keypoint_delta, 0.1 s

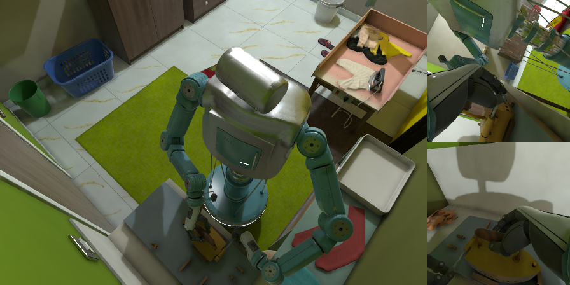R -29 1113 200, 50 75 -44, -68 2 -74, 22, tips 15 27 124, 24 65 125, 6 63 125. L 104 1182 196, -49 84 21, 30 39 -87, 3, tips 16 -39 124, 24 -53 125, 7 -61 126. Base. Camera 1274, 1 87 49, 100 -1 0

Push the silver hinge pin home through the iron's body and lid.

R500500499490500489510500511t503520493i499490497m500493497 L501511476472477526477476516t498486495i499504498m498516492 B500500500
